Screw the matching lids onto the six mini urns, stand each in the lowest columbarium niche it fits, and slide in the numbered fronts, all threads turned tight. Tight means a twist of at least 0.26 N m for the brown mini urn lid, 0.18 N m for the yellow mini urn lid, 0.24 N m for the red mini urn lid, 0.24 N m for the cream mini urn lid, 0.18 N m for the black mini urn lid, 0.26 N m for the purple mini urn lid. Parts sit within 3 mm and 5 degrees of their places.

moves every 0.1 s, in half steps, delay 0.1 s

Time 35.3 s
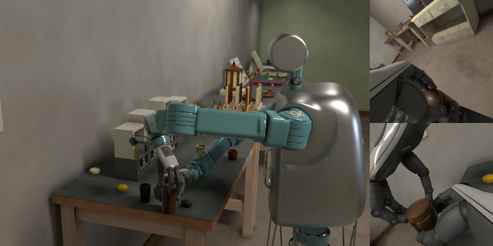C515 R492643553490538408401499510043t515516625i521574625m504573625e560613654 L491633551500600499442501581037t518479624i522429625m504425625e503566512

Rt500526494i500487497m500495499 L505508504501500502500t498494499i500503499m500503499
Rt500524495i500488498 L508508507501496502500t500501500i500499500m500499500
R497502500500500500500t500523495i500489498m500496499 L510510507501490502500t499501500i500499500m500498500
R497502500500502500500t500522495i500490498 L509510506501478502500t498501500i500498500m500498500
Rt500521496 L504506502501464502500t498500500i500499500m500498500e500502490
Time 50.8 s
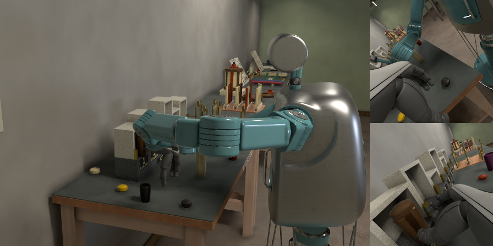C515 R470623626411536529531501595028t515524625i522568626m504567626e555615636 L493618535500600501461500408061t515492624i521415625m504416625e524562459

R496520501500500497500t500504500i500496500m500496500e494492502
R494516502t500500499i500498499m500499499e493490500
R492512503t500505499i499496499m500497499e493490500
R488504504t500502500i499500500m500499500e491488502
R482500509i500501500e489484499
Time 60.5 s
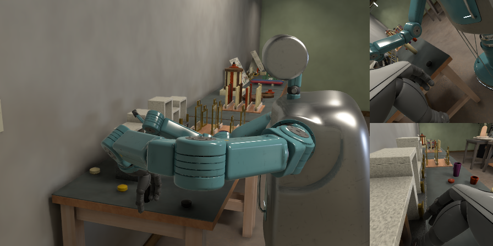C515 R466623632449576541566504575051t520488623i521554625m504552624e541612596 L480618492500600501461500408061t515492624i521415625m504416625e512562416

R479512506500498493500e486474508
R479512509500498493500e486472505
R480508507e487474503
R482506506e488478501
R484506505e490480500
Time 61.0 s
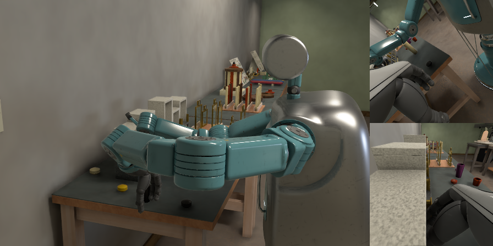C515 R461626634452578540565501576051t520488623i521554625m504552624e537605597 L480618492500600501461500408061t515492624i521415625m504416625e512562416

R482506506e490480500
R485506507e490478500
R488504504e493480500
R492502503e496488501
hold
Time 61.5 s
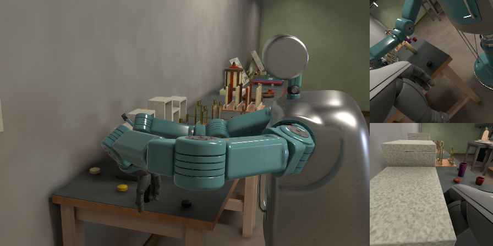C515 R457627635452578540565501576051t520487623i521554625m504552624e535600597 L480618492500600501461500408061t515492624i521415625m504416625e512562416

hold
R500498500
hold
Rt498504500i500497498
hold
Rt499505501i500496498
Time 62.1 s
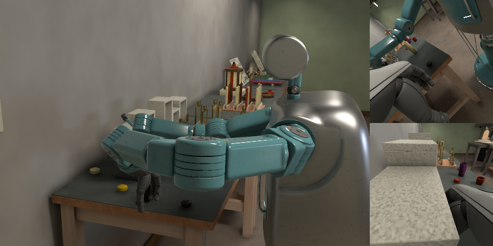C515 R457627635452578540565501576046t519491623i521551624m504552624e535600597 L480618492500600501461500408061t515492624i521415625m504416625e512562416

Rt501508501
Rt501508501
Rt501509500i499498499
Rt501511501i499497499
Rt502514501i499494498
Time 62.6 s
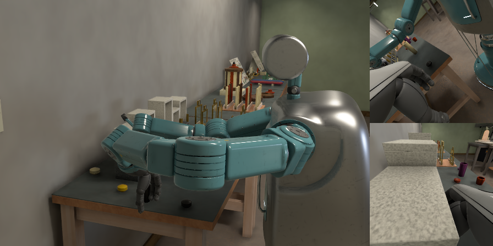C515 R457627635452578540565501576039t519498624i521552624m504552624e535600597 L480618492500600501461500408061t515492624i521415625m504416625e512562416

Rt504515501i499492497
Ri499491496
Rt503510501
hold
hold
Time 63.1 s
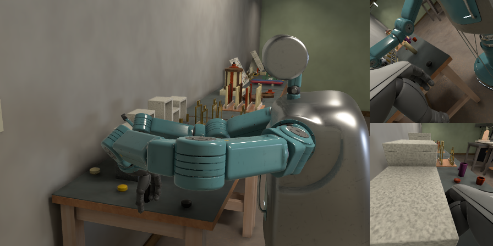C515 R457627635452578540565501576038t523499624i520553624m504552624e535600597 L480618492500600501461500408061t515492624i521415625m504416625e512562416

hold
R508500497
R515500496
R521500494
R522500493
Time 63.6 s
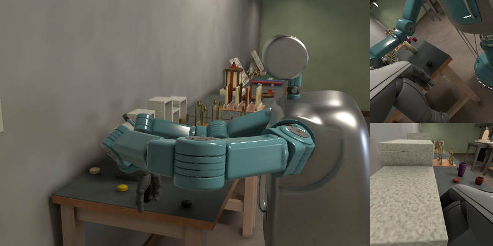C515 R460627634452578539565501576038t523499624i520552624m504552624e537604599 L480618492500600501461500408061t515492624i521415625m504416625e512562416

R524500492
R523500490
R521500491
R518500494
R510500497
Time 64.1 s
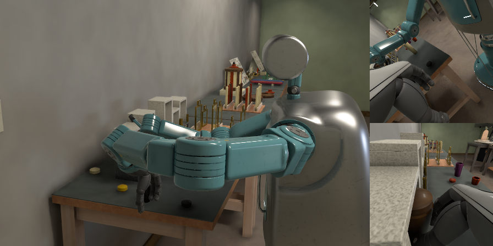C515 R465627632452578540565501576038t523499624i520553624m504552624e541610601 L480618492500600501461500408061t515492624i521415625m504416625e512562416

hold
hold
R500498500
R502496499
R502494499
R503494500
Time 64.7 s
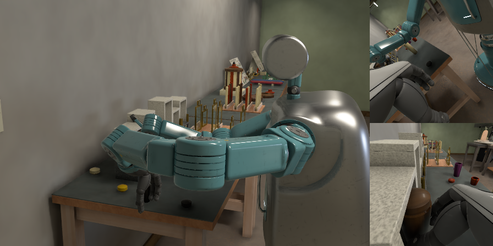C515 R466627632452578540565501576038t523499624i520552624m504552624e541610601 L480618492500600501461500408061t515492624i521415625m504416625e512562416

hold
hold
hold
R500500497502496499500
R502500496504490499500
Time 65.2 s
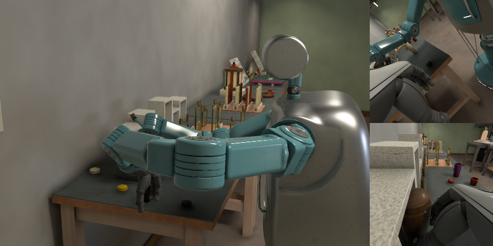C515 R466626632452578540565501576038t523499624i520552624m504552624e541611601 L480618492500600501461500408061t515492624i521415625m504416625e512562416

R504502495507486500500
R505504496507482500500
R505506496506486501500
R503506498504492499500
hold
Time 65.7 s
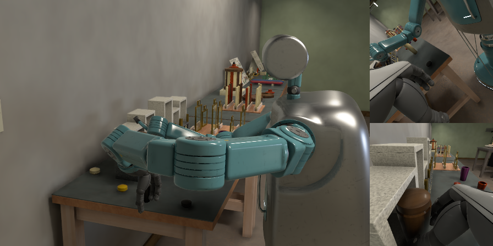C515 R467627631447576537555497584038t523499624i520552624m504552624e546616604 L480618492500600501461500408061t515492624i521415625m504416625e512562416

hold
hold
Rt500499501i499504500m500506501
Rt500502501
Rt500502501i499504500m500506501
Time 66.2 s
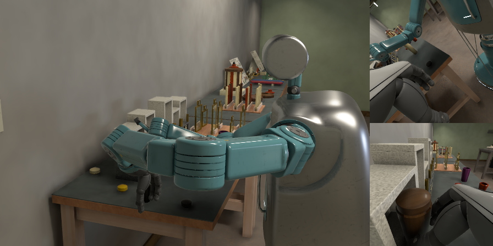C515 R467627631447576538554496584041t523498625i520554624m504555624e546616604 L480618492500600501461500408061t515492624i521415625m504416625e512562416

Rt500502501i500504500
R500502500t500502502i500504500
Rt500498500i501502500
Rt499489497
Rt499487496
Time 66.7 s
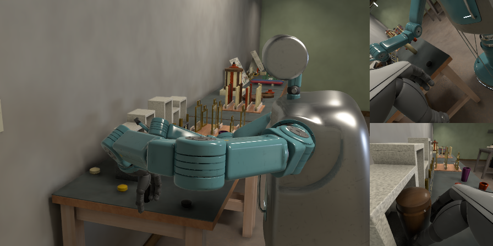C515 R467627631447576538554496584045t523499626i520559624m504559625e546616604 L480618492500600501461500408061t515492624i521415625m504416625e512562416

Rt498491498
Rt498498500i501501501
Rt497502501
Rt496502500
Rt498500500
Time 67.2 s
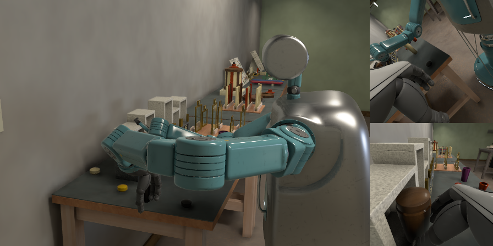C515 R467627631447576538554496584055t521490624i521560625m504559625e546616604 L480618492500600501461500408061t515492624i521415625m504416625e512562416

R504498499t500499500
R512496496
R526492491
R539488485t501501500e521532489
R545486486e524542466
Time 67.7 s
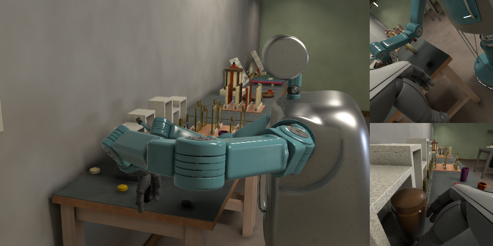C515 R471626629447576538554496584055t519490624i521560625m504559625e548619604 L480618492500600501461500408061t515492624i521415625m504416625e512562416

R539488488e521538459
R525492493e513524470
R510498497
R502500499
hold
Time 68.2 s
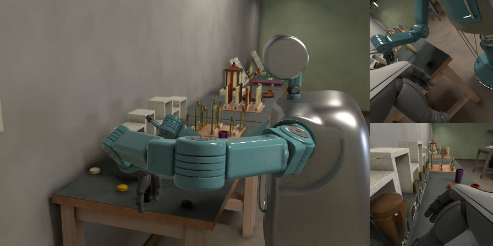C515 R478624627447576537554496584054t520491624i521560625m504559625e551625598 L480618492500600501461500408061t515492624i521415625m504416625e512562416

hold
R499496498502498506500t495519500i500523500m500524500
R496492495504496512500
R494488495509494518500t496515500i500518500
R491482492513492527500
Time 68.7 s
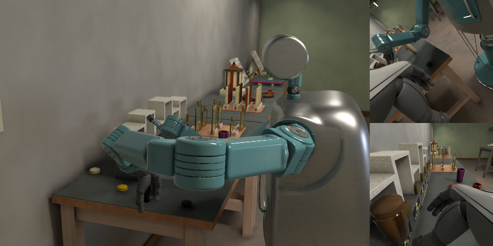C515 R477623626442572538553497585058t516508624i521580625m504580625e552626598 L480618492500600501461500408061t515492624i521415625m504416625e512562416

R490480490514490532500
R490478490516488533500
R488478491516490533500
R488480491516490531500
R492484493513492523500
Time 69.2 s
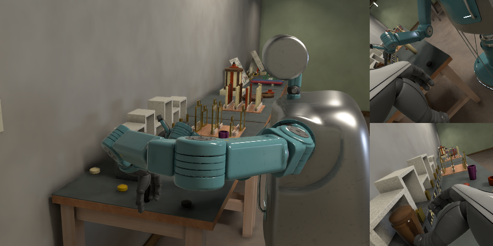C515 R473615624420545540544500590058t515510625i521583625m504583625e560632599 L480618492500600501461500408061t515492624i521415625m504416625e512562416

R496490495507494515500
R498496497503498508500
hold
hold
hold
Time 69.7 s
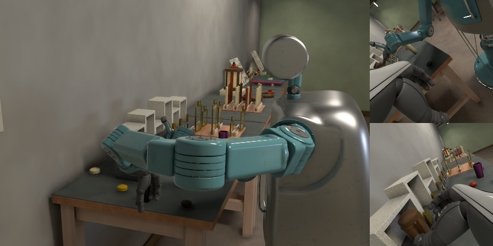C515 R472614623416537539542500591058t515510625i521583625m504583625e562633600 L480618492500600501461500408061t515492624i521415625m504416625e512562416

hold
hold
R500500503
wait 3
R492504503500504500500e492494503
R483508508500508500500
R474514512500510500500
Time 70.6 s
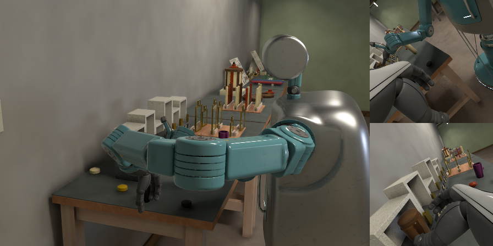C515 R472614624416537540543500590058t515510625i521583625m504583625e561632600 L480618492500600501461500408061t515492624i521415625m504416625e512562416

R468516514498510501500
R469516516
R472514516500502500500
R478514514
R484510509
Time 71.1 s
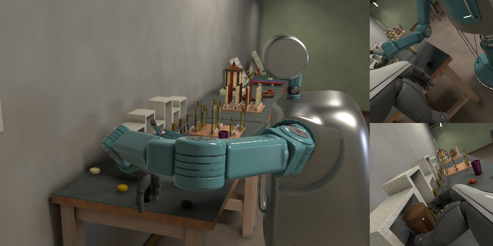C515 R464618628419537546549500587058t515510625i521583625m504583625e555628598 L480618492500600500461500408061t515492624i521415625m504416625e512562416

R491506504500500500500
hold
hold
hold
Rt500507500i500495500m500495500
hold
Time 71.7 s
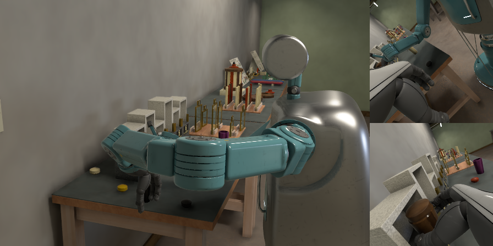C515 R462620629419537546549500587058t515510625i521583625m504583625e554628598 L480618492500600501461500408061t515492624i521415625m504416625e512562416

Ri500495500m500495500
Rt500505500i500495500m500495500
Rt500499500i500495500m500495500
Rt500502500i500499500m500499500
R508496497t501510498i500496499m500499499
R518492494t501517497i500493499m500498499
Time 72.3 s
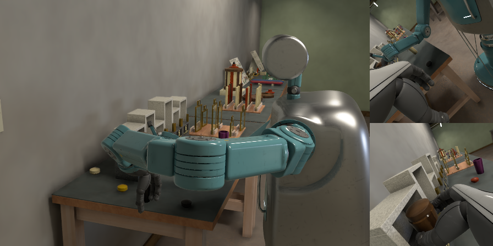C515 R462620629419537546549500587047t515515625i521577626m504577625e555628598 L480618492500600501461500408061t515492624i521415625m504416625e512562416

R531492488t501517497i500491499m500496499
R542496486t501516497i500489498m500493499e526518508
R542496486
R534498489
R518500494m500494499
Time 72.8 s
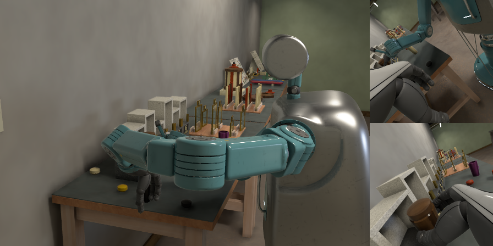C515 R471618626419537545549500587044t515517624i521576625m504577625e561632599 L480618492500600501461500408061t515492624i521415625m504416625e512562416

R506500498
hold
R500500500
hold
R500500497 L502502506501498502500t500498500i500501500m500501500
R504502495500498500500 L505508519501494502500
